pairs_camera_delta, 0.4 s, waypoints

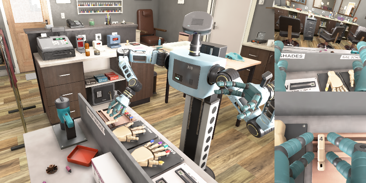R -149 135 1186, -62 79 -5, -53 -37 77, 20, tips 19 -18 131, 19 18 131, -19 18 131, -19 -18 131. L 316 27 682, -96 16 -21, -27 -61 74, 112, tips 19 66 131, 19 -66 131, -19 -66 131, -19 66 131. Base. Camera 704, 1 -91 -42

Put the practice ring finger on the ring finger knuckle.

R: position x=-3 y=+27 z=+14 rotation rx=-0.5 ry=+0.1 rz=+0.4 grip=+1 thumb thumb_x=+0 thumb_y=+0 thumb_z=+0 index index_x=+0 index_y=+0 index_z=+0 middle middle_x=+0 middle_y=+0 middle_z=+0 ring ring_x=+0 ring_y=+1 ring_z=+0 | L: position x=+0 y=+1 z=+0 rotation rx=-0.1 ry=+0.0 rz=+0.0 | base forward=+0 left=+0 turn_left=+0.0
